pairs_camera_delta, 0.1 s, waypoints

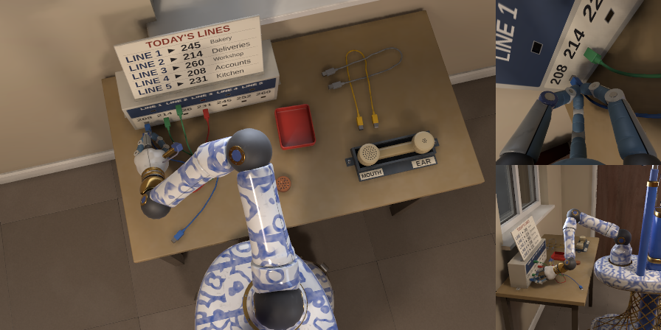R -273 -80 1523, -19 -70 69, 11 68 72, 2, tips 0 -4 147, 10 6 146, -10 6 146. Base. Camera 1510, -1 -25 -97

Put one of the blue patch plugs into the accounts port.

position x=+0 y=+1 z=+0 rotation rx=-0.5 ry=+0.3 rz=+0.0 grip=-2 thumb thumb_x=+0 thumb_y=+3 thumb_z=+0 index index_x=+1 index_y=+0 index_z=+0 middle middle_x=+2 middle_y=-1 middle_z=+0
